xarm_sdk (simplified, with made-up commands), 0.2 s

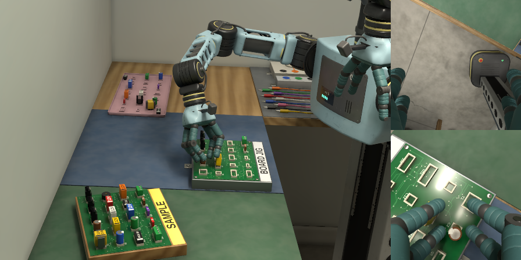R 529 -9 67, -5 48 -88, 99 10 0, 24, tips 19 -20 131, 19 21 131, -19 20 131, -19 -20 131. L 403 404 355, 0 0 -100, 0 -100 0, 112, tips 19 66 131, 19 -66 131, -19 -66 131, -19 66 131. Base. Camera 1200 1217 755, -42 -81 -40, -90 44 5
right.set_servo_cartesian([529.1, -9.2, 66.8, 179.8, -28.5, 95.9])
right.set_gripper_position(181)
right.move_thumb(18.7, -19.5, 130.7)
right.move_index(18.6, 20.5, 131.4)
right.move_middle(-18.6, 19.7, 131.5)
right.move_ring(-18.6, -20.4, 131.0)
left.set_servo_cartesian([402.6, 403.5, 354.6, 179.9, 0.1, 0.0])
left.set_gripper_position(850)
left.move_thumb(18.6, 66.1, 131.1)
left.move_index(18.6, -66.1, 131.0)
left.move_middle(-18.6, -66.1, 131.0)
left.move_ring(-18.6, 66.1, 131.0)
base.move(0.0, 0.0, 0.0)

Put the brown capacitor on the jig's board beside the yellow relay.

right.set_servo_cartesian([528.6, -9.8, 71.1, 179.8, -28.5, 96.0])
right.set_gripper_position(193)
right.move_thumb(18.6, -20.6, 131.6)
right.move_index(18.6, 20.7, 131.4)
right.move_middle(-18.6, 20.1, 131.6)
right.move_ring(-18.6, -20.9, 130.8)
left.set_servo_cartesian([402.5, 403.4, 354.6, 180.0, 0.1, 0.0])
base.move(-0.1, 0.0, 0.0)
